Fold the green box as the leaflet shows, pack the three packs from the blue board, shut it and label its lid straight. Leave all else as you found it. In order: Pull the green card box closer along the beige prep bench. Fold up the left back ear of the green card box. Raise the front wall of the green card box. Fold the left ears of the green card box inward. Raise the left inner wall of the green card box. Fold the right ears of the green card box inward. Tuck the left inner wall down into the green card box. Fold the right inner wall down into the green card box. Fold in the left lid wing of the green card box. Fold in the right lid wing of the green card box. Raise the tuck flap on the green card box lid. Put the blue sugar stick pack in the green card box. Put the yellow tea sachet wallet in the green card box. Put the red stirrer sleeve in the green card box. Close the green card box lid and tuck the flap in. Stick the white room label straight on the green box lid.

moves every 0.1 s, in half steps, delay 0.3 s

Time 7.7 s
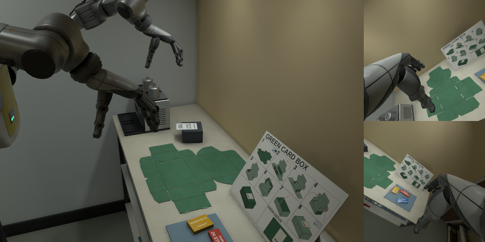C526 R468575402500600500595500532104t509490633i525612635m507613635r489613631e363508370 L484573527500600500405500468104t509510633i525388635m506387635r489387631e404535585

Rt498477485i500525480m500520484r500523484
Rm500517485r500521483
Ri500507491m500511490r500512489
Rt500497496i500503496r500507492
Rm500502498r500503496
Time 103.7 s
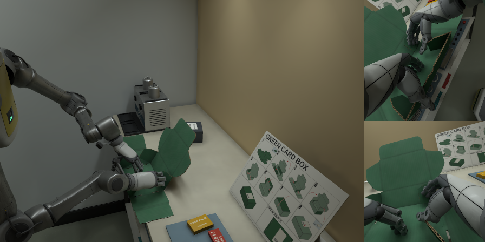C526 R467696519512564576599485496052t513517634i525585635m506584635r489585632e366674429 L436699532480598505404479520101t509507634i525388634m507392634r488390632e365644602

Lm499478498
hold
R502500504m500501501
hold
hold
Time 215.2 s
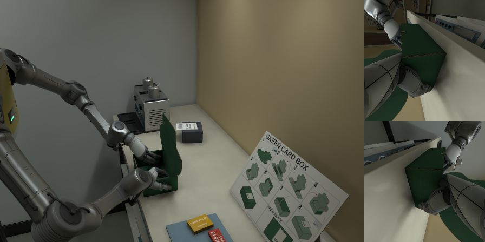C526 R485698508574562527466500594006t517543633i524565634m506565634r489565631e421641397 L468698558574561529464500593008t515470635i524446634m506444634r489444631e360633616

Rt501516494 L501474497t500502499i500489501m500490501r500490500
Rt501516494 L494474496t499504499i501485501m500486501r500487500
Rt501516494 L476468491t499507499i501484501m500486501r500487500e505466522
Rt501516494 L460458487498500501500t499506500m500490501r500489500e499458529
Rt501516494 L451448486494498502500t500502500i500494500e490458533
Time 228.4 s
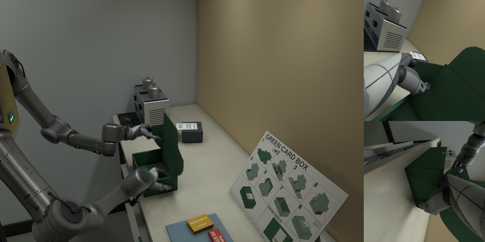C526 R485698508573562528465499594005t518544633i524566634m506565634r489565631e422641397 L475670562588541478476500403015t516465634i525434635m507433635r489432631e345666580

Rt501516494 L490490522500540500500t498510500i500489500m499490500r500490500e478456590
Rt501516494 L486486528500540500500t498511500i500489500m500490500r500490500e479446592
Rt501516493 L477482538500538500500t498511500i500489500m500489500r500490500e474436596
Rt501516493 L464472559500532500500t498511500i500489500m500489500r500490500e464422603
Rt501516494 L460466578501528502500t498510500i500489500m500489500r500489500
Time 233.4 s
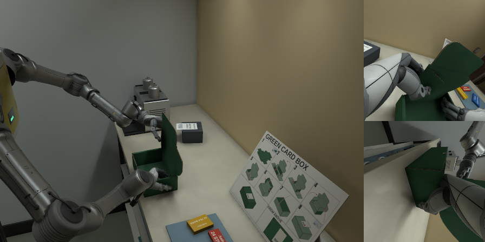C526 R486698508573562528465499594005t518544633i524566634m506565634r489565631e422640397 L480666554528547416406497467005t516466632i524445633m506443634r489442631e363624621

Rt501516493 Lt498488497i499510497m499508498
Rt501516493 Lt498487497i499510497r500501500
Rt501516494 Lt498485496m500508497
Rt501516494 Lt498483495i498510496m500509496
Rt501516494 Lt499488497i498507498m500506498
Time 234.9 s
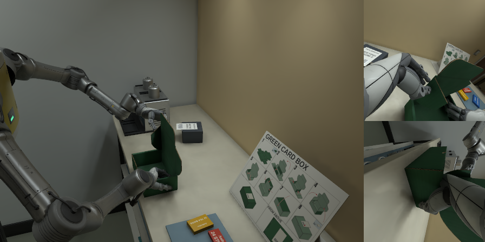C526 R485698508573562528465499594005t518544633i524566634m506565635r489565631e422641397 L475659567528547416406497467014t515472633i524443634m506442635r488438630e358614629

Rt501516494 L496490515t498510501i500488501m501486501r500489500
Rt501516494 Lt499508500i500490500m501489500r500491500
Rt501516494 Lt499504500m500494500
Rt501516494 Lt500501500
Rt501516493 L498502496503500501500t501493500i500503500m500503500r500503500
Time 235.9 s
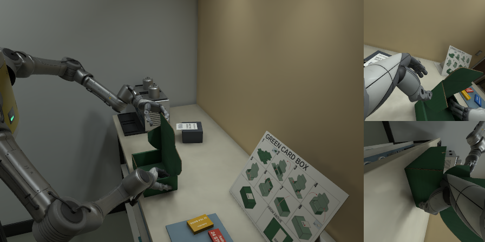C526 R485698508573562528465499594006t518544633i524566634m506565634r489565631e422641397 L470656574528552419406496465042t514479634i525420635m507420635r488419632e352606634

Rt501516494 L443534479530492520500t501492498i500504499m500502499e517442508
Rt501516494 L452538469533492521500t500498500i500502500m500501500e534452498
Rt501516493 L460538458535490520500t500497500i500502500m500502500
Rt501516493 L468538451535490520500t500491498i500505499m500504499
Rt501516494 L473542448532492519500t500499500i500501500m500501500
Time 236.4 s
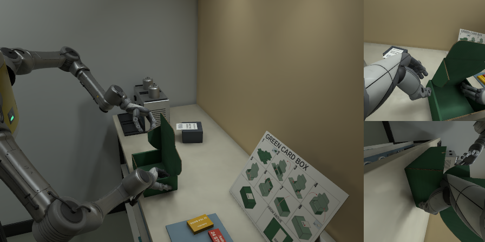C526 R485698508573562527465499594006t518544633i524566634m506565635r489565631e422641397 L455666571525575439411493455031t515472633i524425635m507424635r488424632e354593637

Rt501516494 L487550449524496516500t499504501i500498501m500499501
Rt501516494 L500554454516498511500m500498501e563526460
Rt501516494 L505550467509498507500
Rt501516494 L505542482
Rt501516494 L503536492
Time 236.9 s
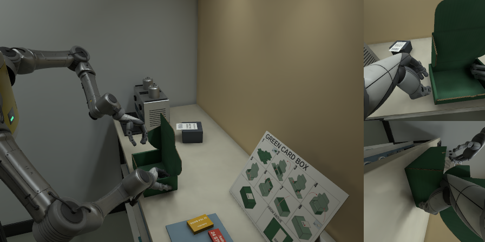C526 R485698508573562528465499594005t518544633i524566634m506565635r489565631e422641397 L449679559517590460415492447031t515473634i525425636m507425636r488424632e370595629

Rt501516493 L501528497
Rt501516493 L499524498
Rt501516493 Lt500499500
Rt501516493
Rt501516494
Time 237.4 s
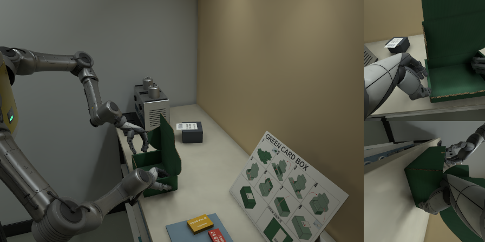C526 R485698508574562527466500594006t518544633i524566634m506565635r489565631e422641397 L450684557516591461416492447033t514474634i525425635m507425636r488424632e373599627

Rt501511496i500498499m500497499r500498500
R503512497t500503499i500499500m500499500r500499500 Li501500500
R503508497t500499500i500501500m500501500r500501500 Lt500498501
R503500497
R503492497i500501500m500501500r500501500 Lt500498500i500501500
R502480499t500499500i500501500m500501500r500501500 Lt501492498i499504499m500502499
R500472500t499497500i500504500m500503500r500503500 Lt501487498i499507499m500504499
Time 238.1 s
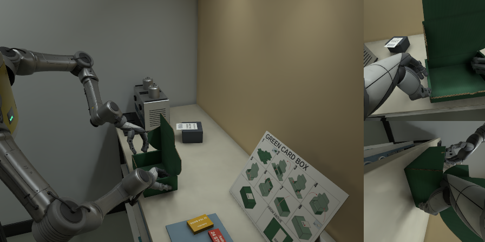C526 R485698508574562527466500594009t517542634i524567634m507567635r489567631e422641397 L450684557515591460416491447033t514475634i525425635m507425636r488424632e373599627

R500474500t498490500i500509501m500507500r500507500 Lt501487498i499506499m500503499
R495476498t498485500i500512501m500510500r500509500 Lt502481496i499509498m500503499
R479468492t498487500i501509501m500507500r500507500 Lt501486497i500504499
R463458485m500503500 Lt500491498i500499500m500499500
R454450479502502504500i501501500 Lt499508502i501491502m500495501
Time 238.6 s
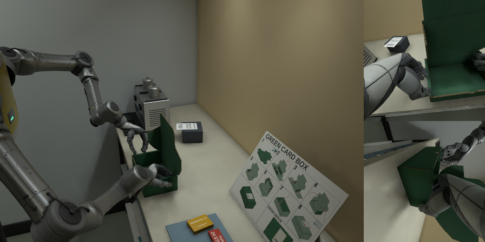C526 R485692508575559528465500594026t516533634i524576635m507574635r489574631e422640395 L450684557515591460416490447025t515472633i524432634m506429634r488424632e372599627

R457446475505504511500i500499500 Lt498512503i501489503
R476456475511510519500i500498500 Lt497513504i501488503
R499468477514514527500i500497500 Lt497514504i501488503
R509474476513514531500 Lt497515503i501488502
R511474476514514533500t500499500 Lt497517503i500490502
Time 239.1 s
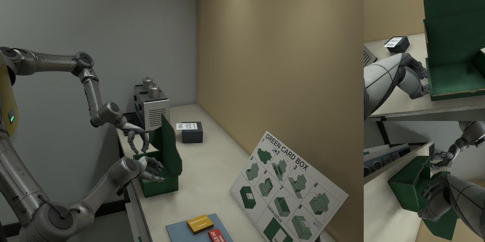C526 R476680502572564528469493595037t514525633i525579635m507577635r489577631e419634385 L450685557516591461416492447023t516466632i525430634m507425635r488424632e372599627

R511474476516514532500 Lt497518502i500491501
R511472476516514532500 Lt497519502
R511474476516514532500 Lt497520502
R510474474515514530500 Lt496520502
R509474475513514531500 Lt496521503i501497501
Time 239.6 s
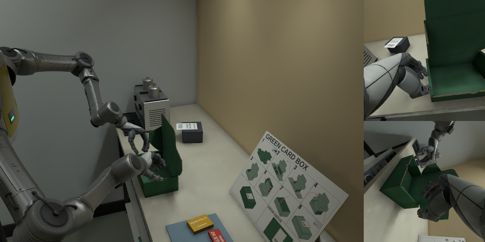C526 R478673496554579529487474596037t514525633i525577635m507577635r489577631e421625378 L451684558516591461416492447028t516468633i525423636m507425635r488424632e372599627

R509474475514514533500 Lt496522502
R509476476514516533500 Lt496523502i501499500
R511476476515516530500 Lt496524502i500501500
R511480480515514530500 Lt496524502
R512484486516514532500 Li500501500
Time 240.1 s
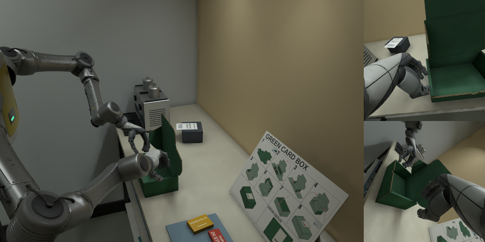C526 R480667489533588535510460591037t514525633i525577635m507577635r489577631e422615373 L451684558516591461416492447031t515470634i525421636m507425635r488424632e372599627

R512490493514514533500 Lt497518500i500502499
R512492497513514531500 Lt501495499i500503499
R510494498513514531500 Lt502485499
R510496498515514530500 Lt503484499
R511494500515514530500 Lt502490499
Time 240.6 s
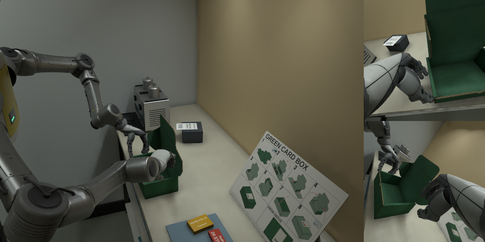C526 R483663486512589544534455582037t514525633i525577635m507577635r489577631e425608371 L450687557515591461416491447051t512491635i525424635m507424635r488424632e373601626

R511496500513516531500 L498500501
R511498500513516531500 Lt500498500
R510498502516514532500
R510496502515514530500 Lt500499500
R513494499513514531500
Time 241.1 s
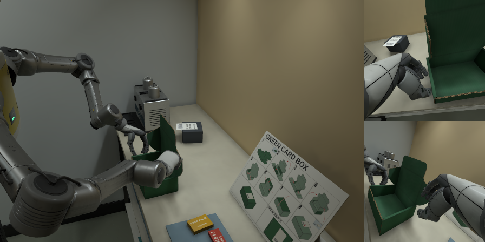C526 R485663487493583556558458570037t514525633i525577635m507577635r489577631e428602372 L450687557515591462416492447034t514475634i525424635m507424635r488424632e372601626

R508498499513514531500
R510496498513514531500
R506498499514514533500
R509496501513514531500
R507498501513514531500
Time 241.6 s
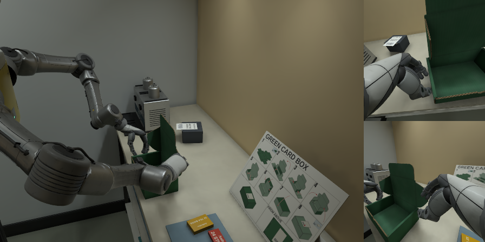C526 R488662487478570568577469556037t514525633i525577635m507577635r489577631e437588378 L450687557516591462416492447033t515474634i525424635m507424635r488424632e372601626

R509500501515516530500
R509498501515516530500
R511498504515514530500
R523502514512512528500
R535504526509510522500
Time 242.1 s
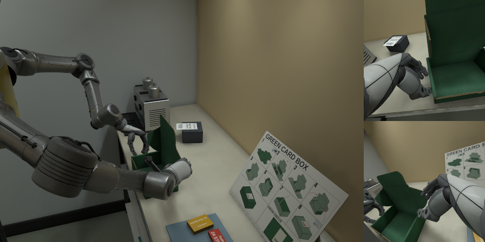C526 R491661487470552580590488541037t514525633i525577635m507577635r489577631e439587381 L450687557515591462416492447033t515474634i525424635m507424635r488424632e372601626

R538506534506506513500e532510554
R535504531
R519502518
hold
hold
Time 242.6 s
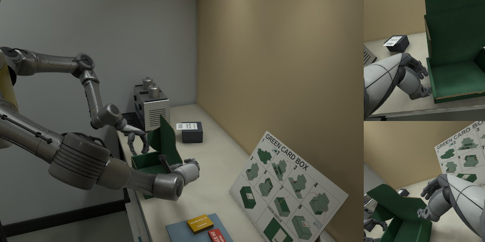C526 R500661494468540586594500535037t514525633i525577635m507577635r489577631e445588391 L450687557515591462416492447033t515474634i525424635m507424635r488424632e372601626

hold
hold
hold
R496498502
R496498500
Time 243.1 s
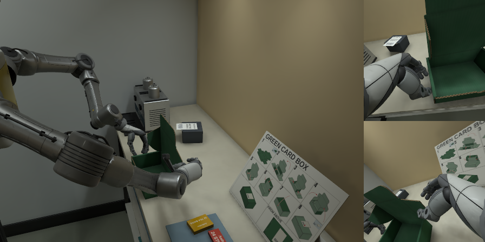C526 R501661494469540586594500534037t514525633i525577635m507577635r489577631e445589391 L450687557516591462416492447033t515474634i525424635m507424635r488424632e372601626

hold
R496498500
hold
Lt500501500i500499500m500499500r500499500
L494486501t499504500i500496500m500496500r500495500
L487466501500502500500t499508500i500493500m500492500r500492500e499472509
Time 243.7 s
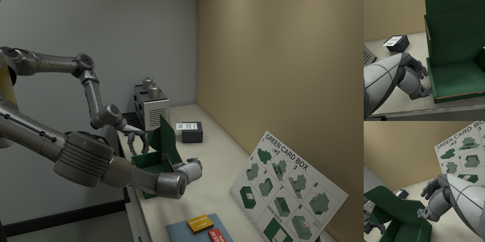C526 R500662494469540586594500534037t514525633i525577635m507577635r489577631e445589391 L450687557516591462416492447033t515474634i525424635m507424635r488424632e372601626

L481458495503512501500t499508500i500492500m500492500r500492500e502460510
L478464485507524501500e509456505
L475470478512532503500
L477472477512534503500
L477474477512536503500
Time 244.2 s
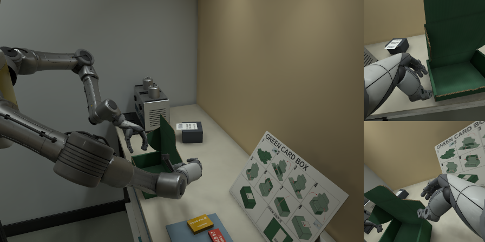C526 R500662494469540586594500534037t514525633i525577635m507577635r489577631e445589391 L447680556512592463411493454050t513482634i525416635m507416635r488415632e372594628

L477476477512536503500
L482478477511536506500
L488482477511536506500e533450481
L497486477512534503500e540454476
L504492479512534503500e541458474
